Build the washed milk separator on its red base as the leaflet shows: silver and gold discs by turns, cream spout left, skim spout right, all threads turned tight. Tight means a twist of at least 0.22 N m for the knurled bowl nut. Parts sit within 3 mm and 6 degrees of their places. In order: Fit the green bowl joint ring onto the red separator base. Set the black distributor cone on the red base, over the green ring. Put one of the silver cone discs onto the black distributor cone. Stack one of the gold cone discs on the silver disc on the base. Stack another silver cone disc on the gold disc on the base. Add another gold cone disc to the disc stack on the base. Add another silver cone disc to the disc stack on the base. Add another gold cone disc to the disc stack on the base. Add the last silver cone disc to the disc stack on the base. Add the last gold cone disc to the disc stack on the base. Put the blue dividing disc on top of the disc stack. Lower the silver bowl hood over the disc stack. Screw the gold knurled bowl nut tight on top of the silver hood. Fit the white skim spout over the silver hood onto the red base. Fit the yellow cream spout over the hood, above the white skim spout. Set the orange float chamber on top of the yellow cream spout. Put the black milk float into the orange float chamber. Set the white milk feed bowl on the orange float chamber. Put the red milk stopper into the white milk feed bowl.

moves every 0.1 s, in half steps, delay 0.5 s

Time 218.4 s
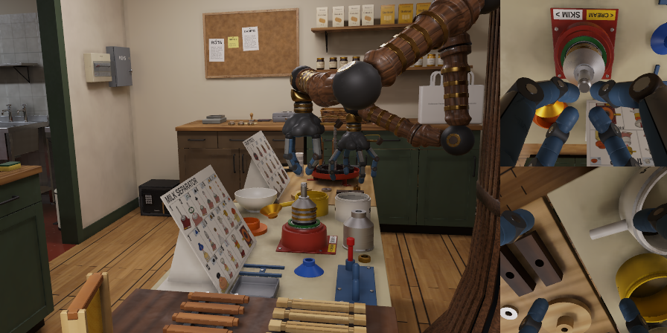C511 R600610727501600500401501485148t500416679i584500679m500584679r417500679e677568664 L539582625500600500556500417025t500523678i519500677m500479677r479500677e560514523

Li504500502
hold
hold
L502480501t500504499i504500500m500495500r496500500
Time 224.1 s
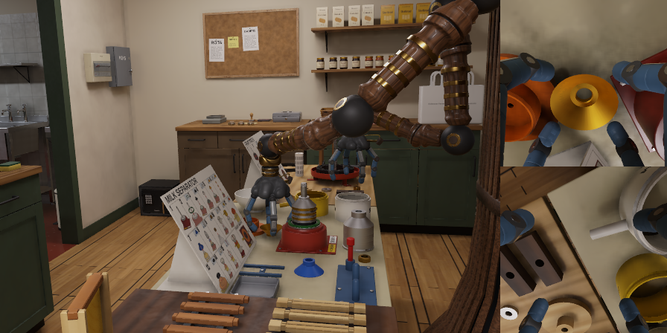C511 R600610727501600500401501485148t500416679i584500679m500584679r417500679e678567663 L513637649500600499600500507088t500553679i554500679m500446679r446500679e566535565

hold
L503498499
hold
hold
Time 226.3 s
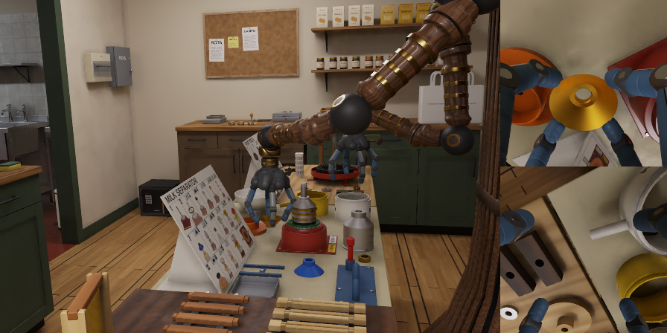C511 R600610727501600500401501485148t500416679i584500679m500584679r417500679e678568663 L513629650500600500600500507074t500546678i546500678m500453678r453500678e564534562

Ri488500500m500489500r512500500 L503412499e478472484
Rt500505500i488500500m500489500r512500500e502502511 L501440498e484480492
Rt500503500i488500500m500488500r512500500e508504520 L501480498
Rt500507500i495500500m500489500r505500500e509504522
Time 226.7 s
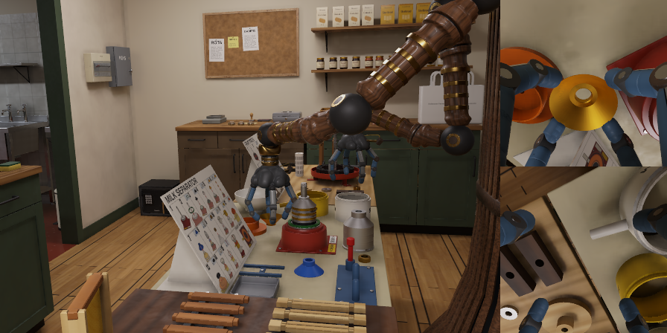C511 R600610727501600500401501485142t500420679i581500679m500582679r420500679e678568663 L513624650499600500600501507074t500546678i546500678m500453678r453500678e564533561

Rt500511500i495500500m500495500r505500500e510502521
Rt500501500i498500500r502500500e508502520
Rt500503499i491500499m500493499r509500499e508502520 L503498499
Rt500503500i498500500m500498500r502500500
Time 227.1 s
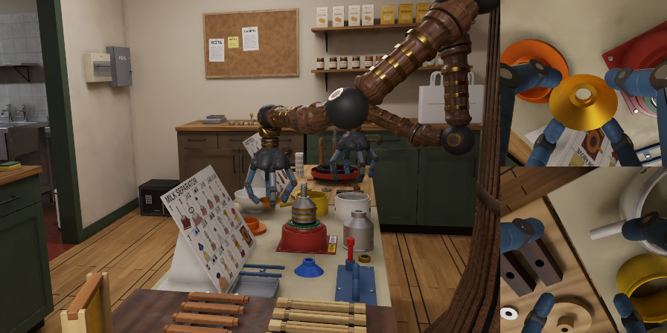C511 R600610727501600500401501485119t500429679i566500679m500568679r435500679e679568665 L513612649499600500600501507074t500546678i546500678m500453678r453500678e561529557

Rt500504500i498500500m500497500r502500500e506502519
Rt500507499i494500499m500492499r506500499e509502522
Rt500501500i501500500m500501500r498500500e507502522
hold
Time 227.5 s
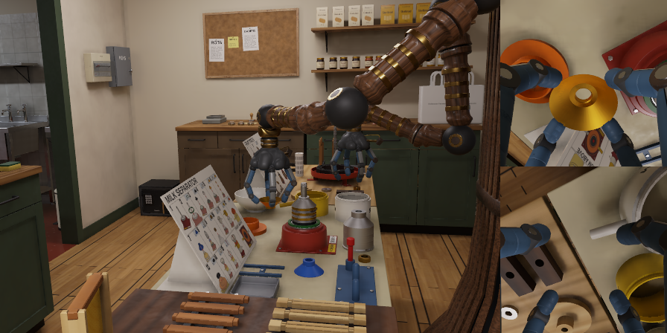C511 R600610727501600500401501485107t500436679i562500679m500562679r439500679e681568668 L513612649500600499600500507074t500546678i546500678m500453678r453500678e561529558

Re506502519
hold
Re506500519
hold
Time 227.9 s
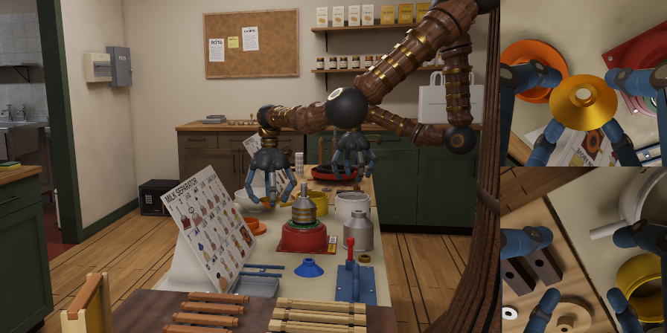C511 R600610727501600500401501485093t500442678i556500678m500555678r445500678e684568672 L513612649500600500600500507074t500546678i546500678m500453678r453500678e561529558

Re506500519
hold
Re506500519
Re507500522
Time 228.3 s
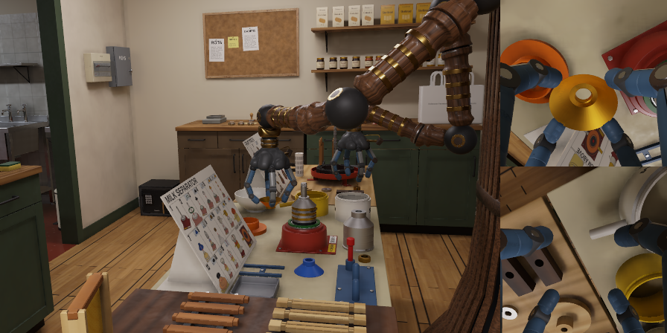C511 R600610727501600500401501485100t500440679i559500679m500560679r440500679e685569675 L513612649500600500600500507074t500546678i546500678m500453678r453500678e561529558

Re505500521
hold
Re505500517
Re507500522
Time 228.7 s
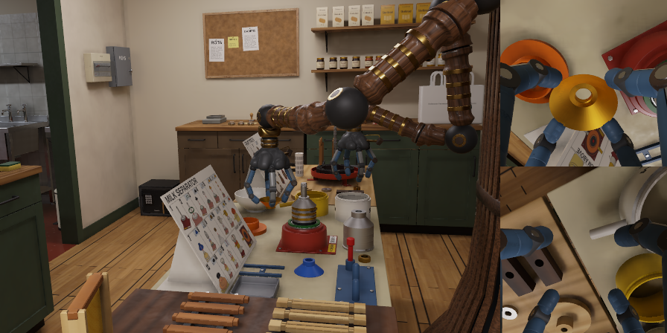C511 R600610727501600500401501485100t500440679i559500679m500560679r440500679e687568678 L513612649500600499600500507074t500546678i546500678m500453678r453500678e561529558

Re505500521
Re504500518
Re504498518
Re504498518
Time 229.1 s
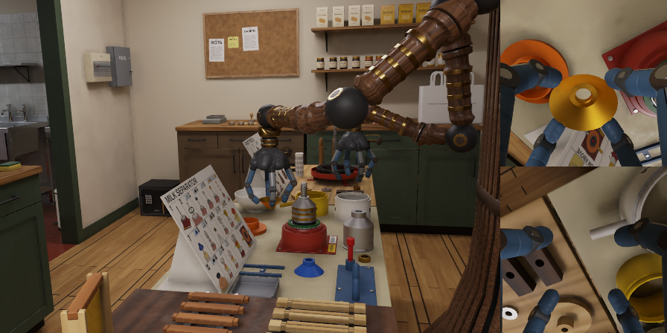C511 R600610727501600500401501485100t500440679i559500679m500560679r440500679e689568682 L513612649500600499600500507074t500546678i546500678m500453678r453500678e561529558

Re506498519
Re505498521
Re505498521
Re503498520
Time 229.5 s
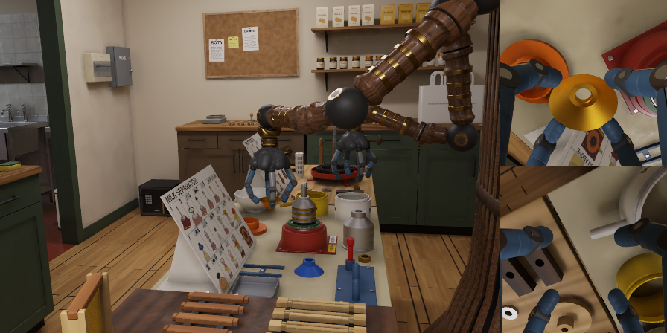C511 R600610727501600500401501485100t500440679i559500679m500560679r440500679e691568686 L513612649500600499600500507074t500546678i546500678m500453678r453500678e561529558

Re505498521
Re504498523
Re506496525
Re506496525
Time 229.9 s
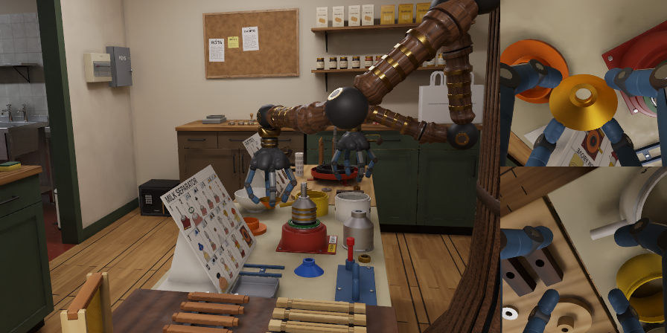C511 R600610727501600500401501485100t500440679i559500679m500560679r440500679e694567691 L513612649500600499600500507074t500546678i546500678m500453678r453500678e561529558

Re506496525
Re505494527
Re506494530
Re506494530
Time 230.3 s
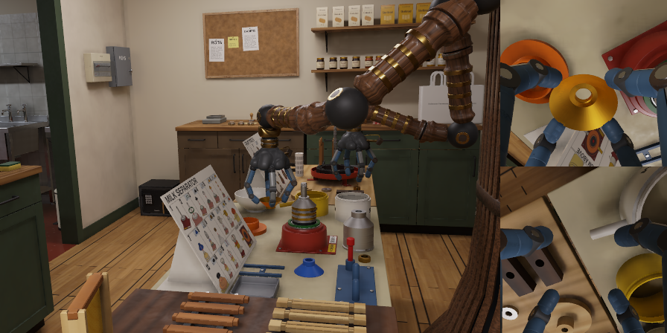C511 R600610727501600500401501485100t500440679i559500679m500560679r440500679e696567696 L513612650500600499600500507074t500546678i546500678m500453678r453500678e561529558

Re505492532
Re505492532
Re505490534
Re506490536 Lm499507498r507501498
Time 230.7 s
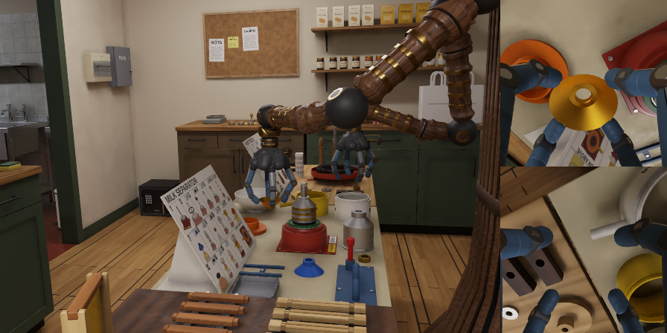C511 R600610727501600500401501485100t500440679i559500679m500560679r440500679e697565700 L513612650500600499600500507074t500546678i546500678m500453678r453500678e561529558

Re505488538
Re505488540
Re504486542
Re503484544
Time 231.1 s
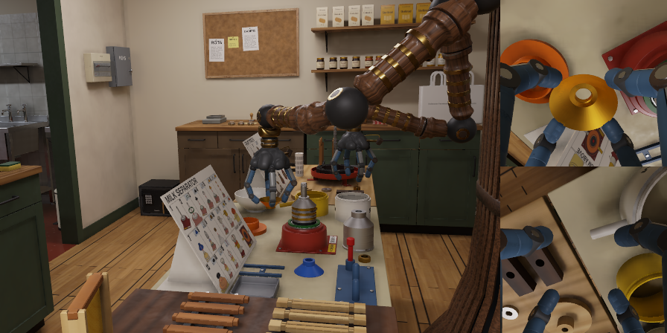C511 R600610727501600500401501485100t500440679i559500679m500560679r440500679e699564707 L513612650500600499600500507074t500546678i546500678m500453678r453500678e561529558

Re503482544
Re503480546
Re502480548
Re499478549
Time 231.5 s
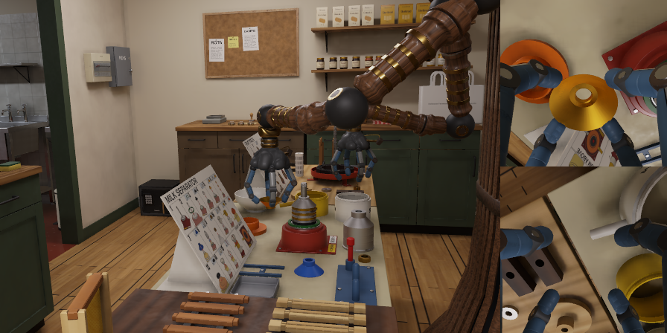C511 R600610727501600500401501485100t500440679i559500679m500560679r440500679e702560719 L513612650500600499600500507074t500546678i546500678m500453678r453501678e561529558

Re497476548
Re497474548
R503484499493498502500e499472549 L501470498503500499500
R503462499486496503500e502480535 L501432498507502498500
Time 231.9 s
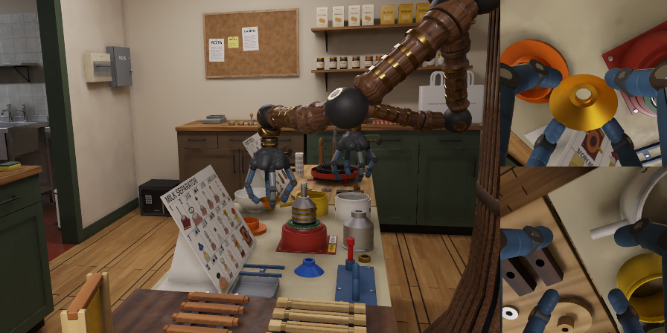C511 R600610727501600500401501485100t500440679i559500679m500560679r440500679e703555729 L513612650500600499600500507074t500546678i546500678m500453678r453501678e561529558

R502440501478494507500e506486519 L499416496516504497500
R504428501471492509500e509474533 L505422493525504496500
R504422501469492508500e509456557 L503424492530504494500
R502422501469490508500e507454558 L502426494532506493500
